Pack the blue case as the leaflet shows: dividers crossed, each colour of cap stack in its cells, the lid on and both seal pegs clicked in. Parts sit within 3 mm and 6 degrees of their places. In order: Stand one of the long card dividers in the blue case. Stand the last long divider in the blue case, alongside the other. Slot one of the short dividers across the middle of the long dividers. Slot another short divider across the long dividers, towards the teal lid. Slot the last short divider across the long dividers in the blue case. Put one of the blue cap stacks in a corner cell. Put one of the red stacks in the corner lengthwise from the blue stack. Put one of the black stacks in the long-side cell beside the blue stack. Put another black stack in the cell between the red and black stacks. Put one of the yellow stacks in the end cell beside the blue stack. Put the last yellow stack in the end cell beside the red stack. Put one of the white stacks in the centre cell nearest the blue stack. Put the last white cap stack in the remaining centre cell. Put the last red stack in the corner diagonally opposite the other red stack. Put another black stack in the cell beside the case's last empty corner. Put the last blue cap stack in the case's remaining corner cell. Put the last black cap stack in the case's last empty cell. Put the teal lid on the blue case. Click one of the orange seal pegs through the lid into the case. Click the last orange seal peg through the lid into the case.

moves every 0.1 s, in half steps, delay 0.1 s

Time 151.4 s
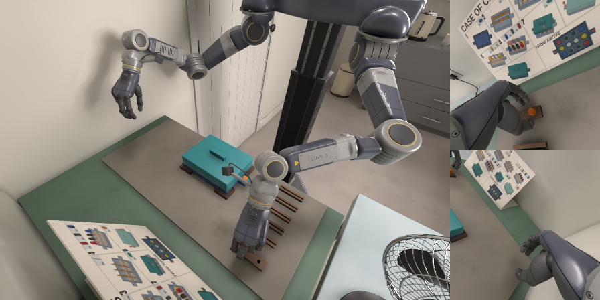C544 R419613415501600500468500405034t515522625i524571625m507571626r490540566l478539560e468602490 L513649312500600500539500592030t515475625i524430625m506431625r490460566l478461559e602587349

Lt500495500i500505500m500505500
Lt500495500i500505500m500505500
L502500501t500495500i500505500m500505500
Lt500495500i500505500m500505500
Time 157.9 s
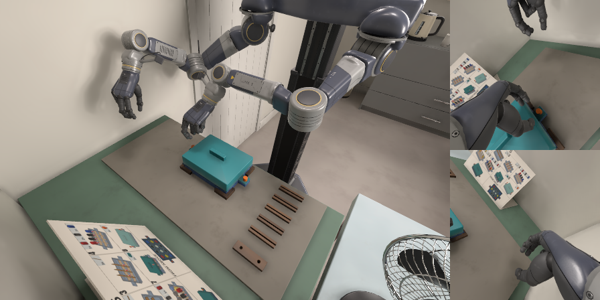C544 R419613415501600499468500405034t515522625i524571625m507571626r490540566l478539560e468602490 L473629410497600502580502560035t515478624i524429625m506428625r490458564l479461559e556579372

L559474515r500501501e516492480
L542490511r500501501e509494488
L522498505
hold
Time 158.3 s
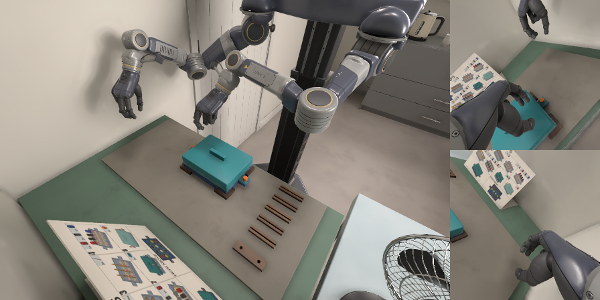C544 R419613415501600499468500405034t515522625i524571625m507571626r490540566l478539560e468602490 L485622412496600501580502560035t515478624i524428625m506428625r490459566l479461560e559577368

hold
hold
hold
hold
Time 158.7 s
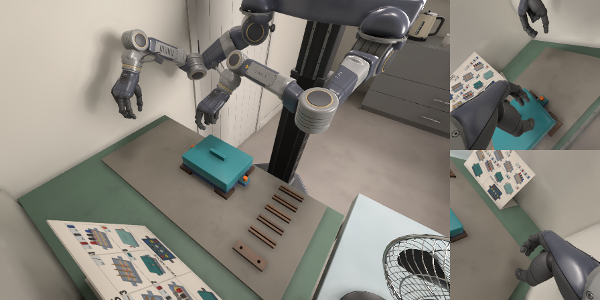C544 R419613415501600499468500405034t515522625i524571625m507571626r490540566l478539560e468602490 L485623413497600501580502560035t515478624i524428625m506428625r490460566l479461560e559577367

hold
hold
hold
hold
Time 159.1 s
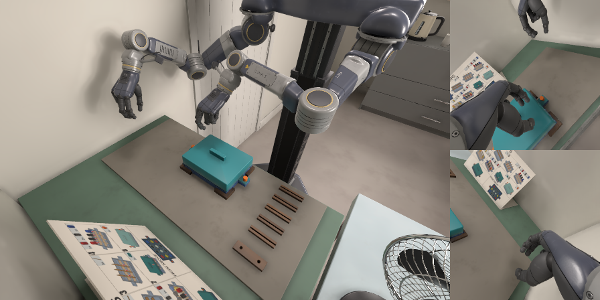C544 R419613415501600499468500405034t515522625i524571625m507571626r490540566l478539560e468602490 L485623413497600501580502560035t515478624i524428625m506428625r490460566l479461560e559577367

done
